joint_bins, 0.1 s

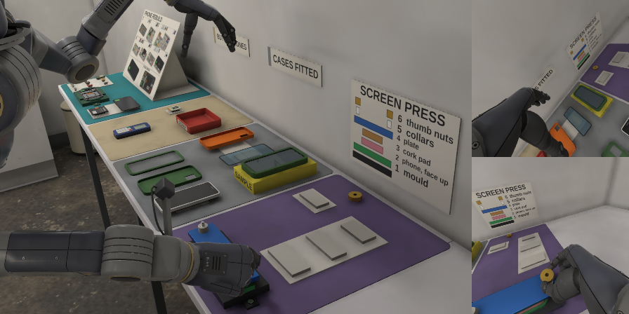R joints 21 -29 12 118 48 -50 4, 370 -243 71, 41 57 -71, 81 -59 0, 11, tips 16 29 124, 16 67 125, 7 45 63, -10 43 56, -22 42 51. L joints 45 67 -45 92 56 -95 6, 555 251 312, 0 -1 -100, -95 31 0, 96, tips 15 12 123, 21 -106 124, 4 -106 125, -13 -107 122, -28 -104 102. Torso joints 665. Base. Camera 107 -877 610, 36 82 -44, 89 -44 -9

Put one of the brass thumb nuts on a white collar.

127 122 122 131 115 140 143 0 128 128 128 128 128 128 128 128 128 128 128 128 128 128 128 128 128 128 128 128 128 128 255 128 128 128 128 128 128 128 128 128 128 128 128 128 128 128 127 128 128 128
